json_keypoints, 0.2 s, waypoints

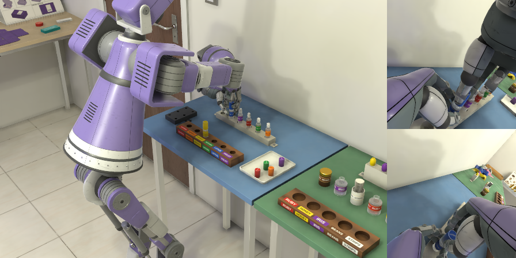R 502 16 910, 0 0 -100, 25 -97 0, 12, tips 15 33 123, 24 59 125, 7 60 125, -11 43 56. L 505 21 869, -33 -78 -53, -92 39 0, 14, tips 16 -31 124, 24 -60 126, 6 -60 125, -10 -43 56. Base. Camera -742 -1316 1868, 53 68 -51, 78 -63 -3
{"right": {"points": [502.4, 16.3, 1029.7, 498.2, 31.5, 909.7, 506.2, 0.7, 909.8], "thumb": [15.1, 33.0, 123.3], "index": [23.7, 59.2, 125.3], "middle": [6.5, 60.2, 124.7], "ring": [-10.8, 43.0, 55.7]}, "left": {"points": [544.1, 114.5, 932.6, 489.0, 27.4, 868.8, 520.4, 14.3, 868.7], "thumb": [15.6, -30.9, 123.7], "index": [24.2, -59.9, 125.6], "middle": [6.4, -59.9, 125.3], "ring": [-10.0, -43.2, 55.6]}, "base": [0.0, 0.0, 0.000]}

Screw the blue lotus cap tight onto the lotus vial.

{"right": {"points": [502.3, 17.1, 1029.8, 499.5, 26.7, 909.8, 504.9, 7.1, 909.8], "thumb": [15.1, 32.0, 123.3], "index": [23.7, 60.2, 125.3], "middle": [6.5, 61.2, 124.7], "ring": [-10.8, 43.0, 55.6]}, "left": {"points": [543.8, 114.8, 932.8, 495.1, 25.0, 869.0, 513.8, 17.2, 868.9], "thumb": [17.0, -41.0, 120.8], "index": [22.8, -53.0, 123.3], "middle": [6.0, -54.2, 123.0], "ring": [-10.0, -43.3, 55.7]}, "base": [0.2, -0.1, 0.000]}
